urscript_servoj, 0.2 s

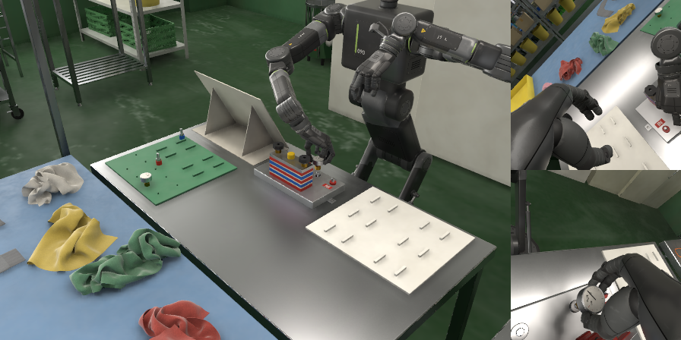R joints 71 4 -90 59 111 -73 -85, 418 83 97, 0 0 -100, -67 74 0, 34, tips 15 22 124, 24 71 125, 5 70 125, -10 42 56, -22 42 51. L joints 103 68 -78 127 80 -82 50, 399 242 385, 0 0 -100, -98 18 0, 46, tips 15 -16 124, 24 -77 125, 6 -78 125, -10 -40 66, -22 -39 59. Torso joints 380. Base. Camera 1539 1074 968, -55 -65 -52, -76 65 -2
servoj([1.2376, 0.0665, -1.5665, 1.0362, 1.9441, -1.2656, -1.4750]) # right
rq_move(166) # right
set_thumb([0.015, 0.022, 0.124]) # right
set_index([0.024, 0.071, 0.125]) # right
set_middle([0.005, 0.070, 0.125]) # right
set_ring([-0.010, 0.042, 0.056]) # right
set_little([-0.022, 0.042, 0.051]) # right
servoj([1.7904, 1.1935, -1.3648, 2.2235, 1.3975, -1.4234, 0.8714]) # left
rq_move(132) # left
set_thumb([0.015, -0.016, 0.124]) # left
set_index([0.024, -0.077, 0.125]) # left
set_middle([0.006, -0.078, 0.125]) # left
set_ring([-0.010, -0.040, 0.066]) # left
set_little([-0.022, -0.039, 0.059]) # left
set_torso([0.380])
set_base([0.000, 0.000, 0.0000])

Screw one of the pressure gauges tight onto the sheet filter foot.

servoj([1.2356, 0.0644, -1.5663, 1.0318, 1.9433, -1.2652, -1.4774]) # right
rq_move(206) # right
set_thumb([0.017, 0.047, 0.116]) # right
set_index([0.022, 0.056, 0.121]) # right
set_middle([0.005, 0.058, 0.121]) # right
set_ring([-0.011, 0.042, 0.056]) # right
set_little([-0.021, 0.042, 0.051]) # right
rq_move(133) # left
set_little([-0.021, -0.039, 0.059]) # left
set_base([0.000, 0.000, -0.0004])
